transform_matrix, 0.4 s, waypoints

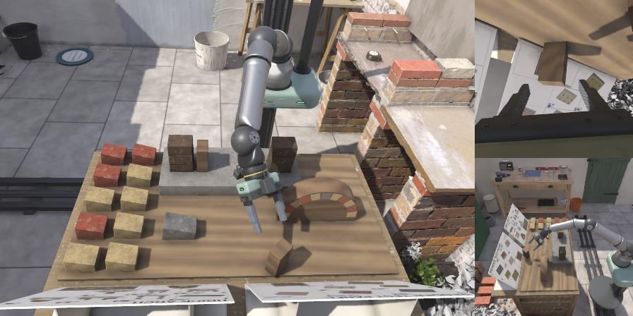R 854 -127 139, 70 30 -65, -53 83 -19, 80. Base. Camera 1343 -287 858, -71 8 -70, 5 100 7
matrix: -0.479 -0.528 0.701 0.854 -0.472 0.829 0.301 -0.127 -0.740 -0.187 -0.646 0.139; gripper: 0.080
base: 0.000 0.000 0.000

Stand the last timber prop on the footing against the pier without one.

matrix: -0.479 -0.515 0.711 0.857 -0.471 0.834 0.288 -0.121 -0.741 -0.197 -0.642 0.144; gripper: 0.083
